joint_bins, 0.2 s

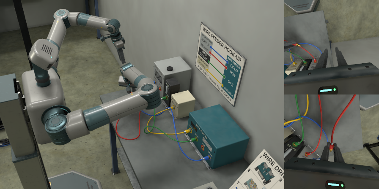R joints 101 5 -102 101 85 -62 41, 555 160 120, 18 29 -94, -85 53 0, 16. L joints 126 63 -118 111 -81 81 -135, 575 395 229, 19 0 -98, 0 100 0, 32. Torso joints 667. Base. Camera 51 -1278 1364, 29 72 -63, 93 -37 0

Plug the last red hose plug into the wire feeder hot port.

132 148 123 141 124 127 145 0 128 128 128 128 128 128 128 65 128 128 128 128
